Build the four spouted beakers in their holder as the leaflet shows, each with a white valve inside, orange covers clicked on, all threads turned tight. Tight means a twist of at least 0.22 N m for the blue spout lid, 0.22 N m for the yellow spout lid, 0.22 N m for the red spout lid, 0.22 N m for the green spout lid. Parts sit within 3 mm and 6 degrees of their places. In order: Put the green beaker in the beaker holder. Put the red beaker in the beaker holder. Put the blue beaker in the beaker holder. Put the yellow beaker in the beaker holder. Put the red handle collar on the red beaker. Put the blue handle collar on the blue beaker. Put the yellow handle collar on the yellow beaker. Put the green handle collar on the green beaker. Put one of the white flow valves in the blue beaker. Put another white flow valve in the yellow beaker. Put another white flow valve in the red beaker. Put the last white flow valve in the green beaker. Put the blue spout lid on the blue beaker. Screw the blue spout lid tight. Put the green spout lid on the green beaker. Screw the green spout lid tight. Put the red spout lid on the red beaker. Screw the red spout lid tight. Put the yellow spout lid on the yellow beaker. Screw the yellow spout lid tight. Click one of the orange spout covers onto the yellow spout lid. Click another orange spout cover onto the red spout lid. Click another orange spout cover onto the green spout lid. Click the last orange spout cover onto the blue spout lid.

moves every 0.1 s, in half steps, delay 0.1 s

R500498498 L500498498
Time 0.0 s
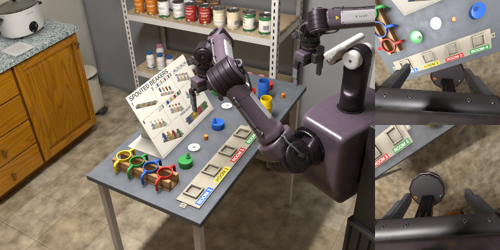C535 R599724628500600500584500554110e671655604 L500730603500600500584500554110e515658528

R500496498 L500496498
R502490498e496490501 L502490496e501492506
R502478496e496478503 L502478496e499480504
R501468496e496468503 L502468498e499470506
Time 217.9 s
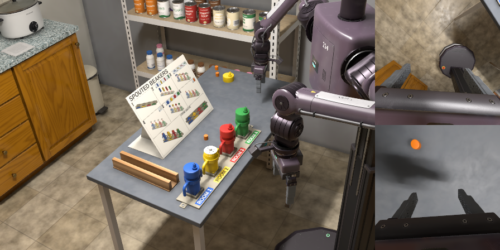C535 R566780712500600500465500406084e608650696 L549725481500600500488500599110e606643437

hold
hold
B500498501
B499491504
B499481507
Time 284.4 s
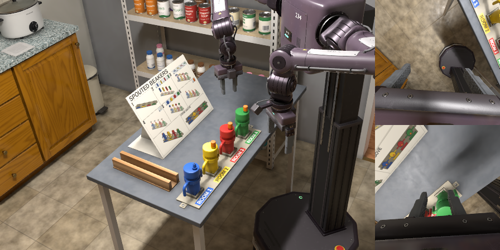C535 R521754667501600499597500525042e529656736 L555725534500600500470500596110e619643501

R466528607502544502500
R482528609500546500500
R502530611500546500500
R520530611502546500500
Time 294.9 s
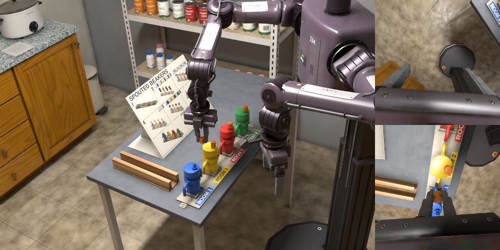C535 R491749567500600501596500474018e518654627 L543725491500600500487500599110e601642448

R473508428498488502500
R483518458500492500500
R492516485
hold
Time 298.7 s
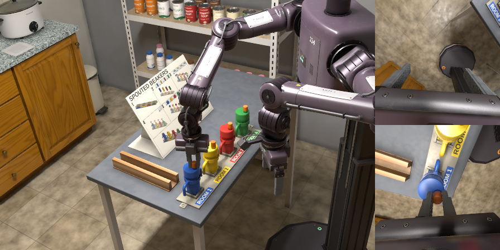C535 R484760553500600500598500481018e520661612 L543725491500600500487500599110e601642448

hold
hold
hold
hold
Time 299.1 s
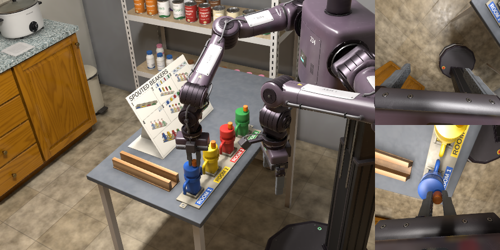C535 R485760553500600500598500481018e520661612 L543725491500600500487500599110e601642448

R504498502
hold
R504504502
R503512504500500500514
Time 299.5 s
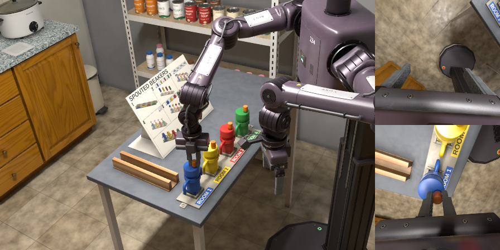C535 R485760553500600500598500481018e521662612 L543725491500600500487500599110e601642448

R503512504
hold
hold
hold
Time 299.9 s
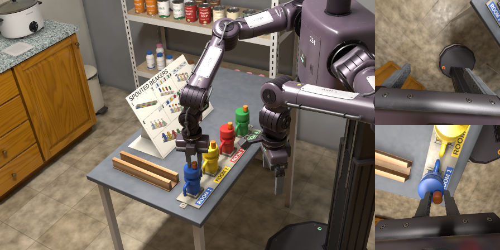C535 R485762553500600500598500481032e521663612 L543725491500600500487500599110e601642448

hold
R512478502500500500538
R528456502
R561442500
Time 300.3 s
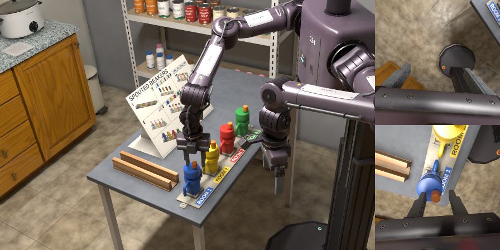C535 R488758553500600500598500481060e520660614 L543725491500600500487500599110e601642448

R593438500e494448531
R609440498e499442520
R611448498500500500500e505442509
R591462497e506458501
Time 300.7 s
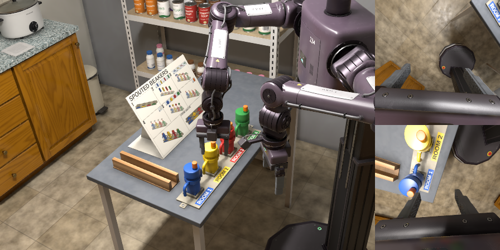C535 R509745552499600500598501481070e519648620 L543725491500600500487500599110e601643448

R563476500
R532488502
hold
hold
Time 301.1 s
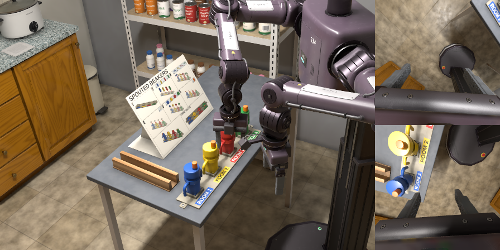C535 R517742552499600500598501481070e520645620 L543725491500600500487500599110e600642448

hold
hold
hold
hold
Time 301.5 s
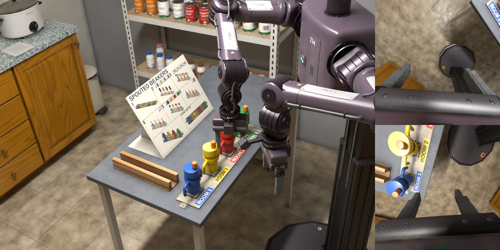C535 R517742552500600500598500481070e520645620 L543725491500600500487500599110e601643448

hold
hold
hold
hold
hold
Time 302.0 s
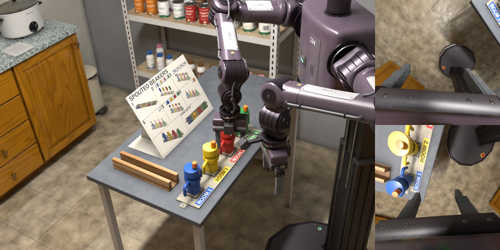C535 R517742552500600500598500481070e520645620 L543725491500600500487500599110e601643448

hold
hold
hold
hold
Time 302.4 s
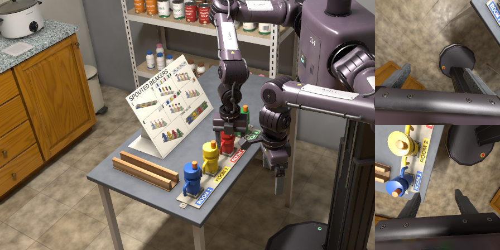C535 R517742552500600500598500481070e520645620 L543725491500600500487500599110e601643448

hold
hold
hold
hold
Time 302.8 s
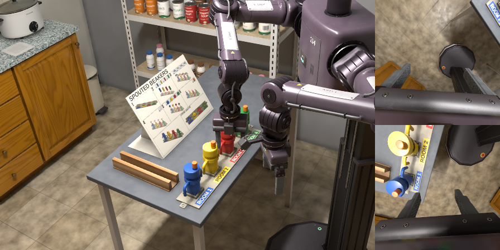C535 R517742552500600500598500481070e520645620 L543725491500600500487500599110e601643448

done
